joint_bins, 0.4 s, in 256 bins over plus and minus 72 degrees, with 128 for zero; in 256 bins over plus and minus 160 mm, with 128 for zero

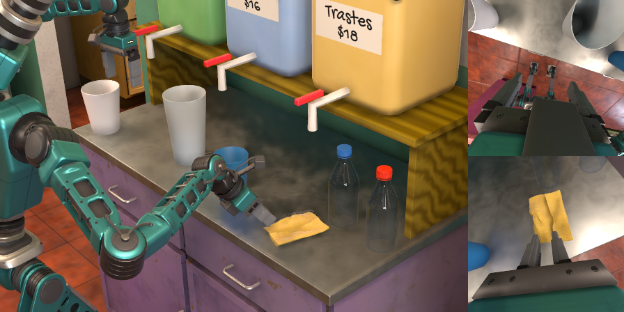R joints -29 63 31 119 45 -68 -142, 410 -503 856, 58 -24 -77, -38 -93 1, 25. L joints 116 14 -91 82 115 -98 70, 434 12 1072, 0 0 -100, 0 -100 0, 94. Torso joints 127. Camera -725 -1549 1841, 62 63 -47, 69 -72 -5

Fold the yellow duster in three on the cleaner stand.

160 146 85 111 129 141 138 67 128 128 128 128 128 128 128 255 128
